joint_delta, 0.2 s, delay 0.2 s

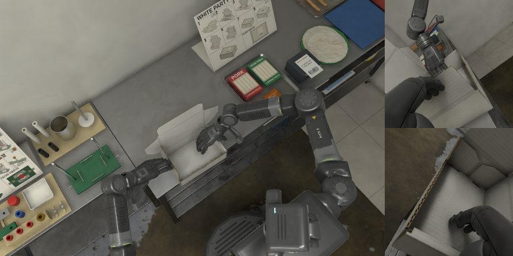R joints 85 34 -110 85 109 -41 -42, 478 -99 843, -1 -11 -99, 15 98 -11, 96, tips 15 -12 123, 22 105 124, 4 110 125, -13 107 121, -28 104 102. L joints 51 45 -43 86 105 -79 -64, 470 191 946, 0 -21 -98, 0 98 -21, 96, tips 15 25 116, 21 -117 117, 4 -117 119, -12 -117 116, -27 -109 99. Torso joints 326. Base. Camera 52 235 2261, 36 -20 -91, -58 -81 -5

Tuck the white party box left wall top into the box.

R502494493496496493506500t500500500i500500500m501491502r500500500l500500500 L512454463516467534538500t500489507i500519508m500519506r500519506l500516509 T499 B500500500
